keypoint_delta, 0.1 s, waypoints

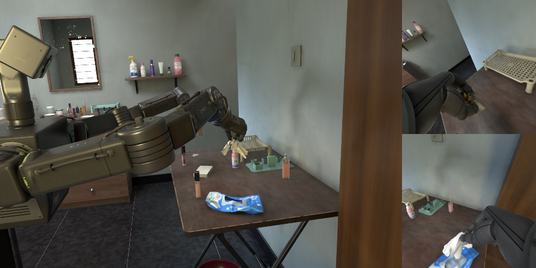R 88 237 951, -10 83 55, 98 0 17, 0, tips 14 33 106, 14 45 106, 5 36 58, -8 35 51, -18 34 46. L -27 296 1484, 29 96 -3, -11 0 -99, 14, tips 13 -24 104, 19 -51 105, 5 -51 105, -9 -35 47, -18 -35 43. Base. Camera 1252, -1 22 98, 100 6 0

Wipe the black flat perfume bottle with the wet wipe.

R502465491499501499499501499t499508497i501493498m500500500r500499500l500500500 L501501500501500514497500486t501482494i499508497m500509496r500500500l501501501 B500500500
